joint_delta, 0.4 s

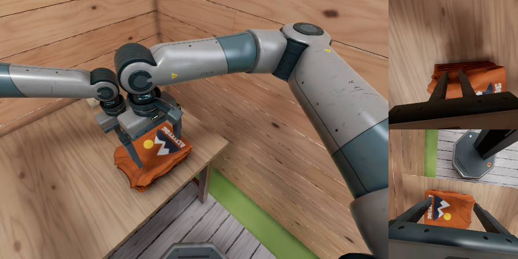R joints 90 3 -87 113 -89 93 -112, 422 96 997, 0 0 -100, -67 74 0, 128. L joints 94 45 -112 115 84 -72 -67, 538 234 878, 0 0 -100, 67 -74 0, 32. Torso joints 720. Base. Camera 132 0 1440, 63 -2 -78, -2 -100 0

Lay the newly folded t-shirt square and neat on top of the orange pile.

L506503504498512493491501 B500500500
